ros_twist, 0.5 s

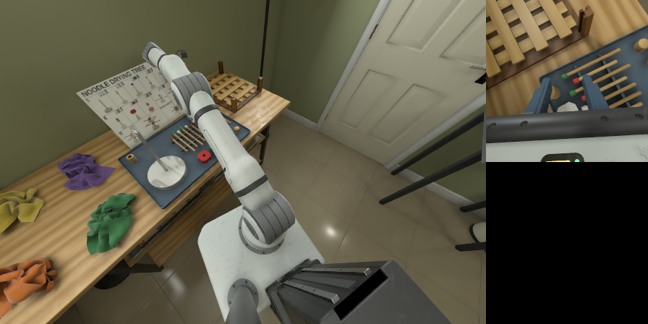R 790 -42 182, -1 -59 -81, -100 1 0, 45. Base. Camera -14 117 673, 48 -26 -84, -47 -88 0

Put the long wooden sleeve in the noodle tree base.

twist: {linear: {x: 0.065, y: 0.003, z: -0.051}, angular: {x: -0.15, y: -0.01, z: 0.38}}
gripper: {position: 0.045}
cmd_vel: {linear: {x: 0.000, y: 0.000}, angular: {z: 0.000}}
